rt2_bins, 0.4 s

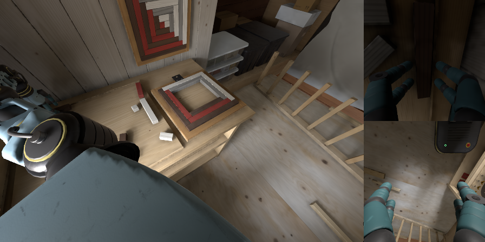R 309 -350 210, 0 0 -100, 0 100 0, 112, tips 19 -66 131, 19 66 131, -19 66 131, -19 -66 131. L 35 834 45, 7 16 -99, 36 92 17, 39, tips 18 28 131, 19 -28 131, -19 -28 131, -19 28 131. Base. Head 38 55. Camera 107 46 551, 45 35 -82, 61 -79 0

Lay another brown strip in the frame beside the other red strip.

0 128 128 128 128 128 128 0 128 128 128 128 128 128 128 128 128 128 128 128 128 128 123 128 128 128 165 128 128 128 128 128 128 128 128 128 128 128 128 128 128 128 128 128
